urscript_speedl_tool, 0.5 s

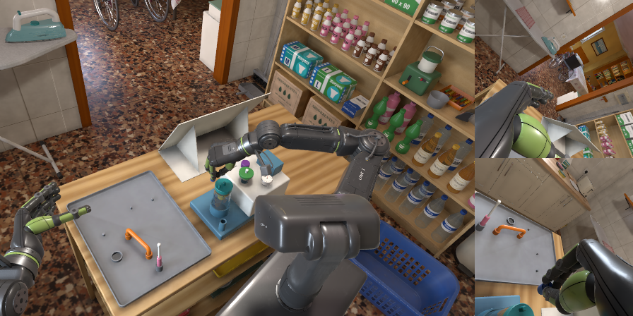R 52 812 718, -17 97 14, -97 -14 -20, 0, tips 14 35 124, 24 50 126, 6 42 123, -10 43 56, -22 42 51. L -259 627 448, 60 0 80, 78 -25 -58, 96, tips 15 12 123, 21 -106 124, 4 -106 125, -13 -107 122, -28 -104 102. Base. Camera 1060, 11 71 70, 99 -15 0

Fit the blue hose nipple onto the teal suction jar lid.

speedl(in_tool([-0.011, -0.047, 0.041, 0.11, 0.38, -0.17]), a=5) # right
rq_move(254) # right
set_thumb([0.000, -0.010, 0.004]) # right
set_index([0.002, 0.004, 0.002]) # right
set_middle([0.001, 0.002, 0.002]) # right
set_ring([0.000, 0.000, 0.000]) # right
set_little([0.000, 0.000, 0.000]) # right
speedl(in_tool([0.000, -0.001, 0.000, 0.00, 0.00, 0.00]), a=5) # left
rq_move(0) # left
set_thumb([0.000, 0.000, 0.000]) # left
set_index([0.000, 0.000, 0.000]) # left
set_middle([0.000, 0.000, 0.000]) # left
set_ring([0.000, 0.000, 0.000]) # left
set_little([0.000, 0.000, 0.000]) # left
set_base([0.000, 0.000, 0.000])
